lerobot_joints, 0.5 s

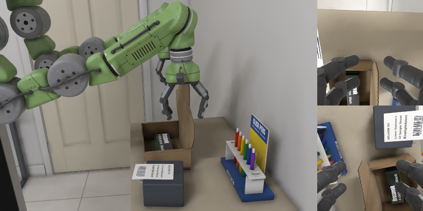R joints -3 12 84 24 113 156 -52, 579 -171 231, 6 0 -100, -98 21 -6, 71, tips 18 -42 147, 18 45 147, -18 46 147, -18 -46 147. L joints -1 15 78 26 111 158 -68, 588 190 225, 4 0 -100, 100 0 4, 34, tips 18 26 146, 18 -23 146, -18 -23 146, -18 23 146. Torso joints 690. Base. Camera 445 -904 535, 8 93 -35, 99 -9 -4
{"right_j1.pos": -3.1, "right_j2.pos": 11.6, "right_j3.pos": 84.1, "right_j4.pos": 24.0, "right_j5.pos": 112.5, "right_j6.pos": 156.5, "right_j7.pos": -52.1, "right_grip.pos": 56, "right_thumb_x.pos": 18.4, "right_thumb_y.pos": -41.6, "right_thumb_z.pos": 146.9, "right_index_x.pos": 18.4, "right_index_y.pos": 45.3, "right_index_z.pos": 146.8, "right_middle_x.pos": -18.4, "right_middle_y.pos": 45.8, "right_middle_z.pos": 147.0, "right_ring_x.pos": -18.4, "right_ring_y.pos": -45.5, "right_ring_z.pos": 146.8, "left_j1.pos": -0.9, "left_j2.pos": 15.3, "left_j3.pos": 78.5, "left_j4.pos": 25.6, "left_j5.pos": 110.9, "left_j6.pos": 158.5, "left_j7.pos": -68.3, "left_grip.pos": 27, "left_thumb_x.pos": 18.2, "left_thumb_y.pos": 26.4, "left_thumb_z.pos": 145.6, "left_index_x.pos": 18.4, "left_index_y.pos": -23.2, "left_index_z.pos": 145.5, "left_middle_x.pos": -18.4, "left_middle_y.pos": -23.4, "left_middle_z.pos": 145.7, "left_ring_x.pos": -18.4, "left_ring_y.pos": 23.3, "left_ring_z.pos": 145.7, "t1.pos": 689.9, "forward.pos": 0.0, "left.pos": 0.0, "turn_left.pos": 0.0}

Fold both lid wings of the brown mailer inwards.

{"right_j1.pos": -4.3, "right_j2.pos": 16.5, "right_j3.pos": 81.0, "right_j4.pos": 21.3, "right_j5.pos": 113.8, "right_j6.pos": 155.0, "right_j7.pos": -55.5, "right_grip.pos": 42, "right_thumb_x.pos": 18.4, "right_thumb_y.pos": -32.6, "right_thumb_z.pos": 146.9, "right_index_x.pos": 18.4, "right_index_y.pos": 34.3, "right_index_z.pos": 146.8, "right_middle_x.pos": -18.4, "right_middle_y.pos": 35.5, "right_middle_z.pos": 147.0, "right_ring_x.pos": -18.4, "right_ring_y.pos": -34.7, "right_ring_z.pos": 146.8, "left_j1.pos": -5.7, "left_j2.pos": 23.1, "left_j3.pos": 72.2, "left_j4.pos": 24.4, "left_j5.pos": 110.3, "left_j6.pos": 158.7, "left_j7.pos": -63.7, "left_grip.pos": 22, "left_thumb_x.pos": 18.1, "left_thumb_y.pos": 23.6, "left_thumb_z.pos": 146.4, "left_index_x.pos": 18.4, "left_index_y.pos": -21.4, "left_index_z.pos": 146.1, "left_middle_x.pos": -18.4, "left_middle_y.pos": -21.1, "left_middle_z.pos": 146.3, "left_ring_x.pos": -18.4, "left_ring_y.pos": 21.2, "left_ring_z.pos": 146.4, "t1.pos": 689.9, "forward.pos": -0.1, "left.pos": 0.0, "turn_left.pos": 0.0}
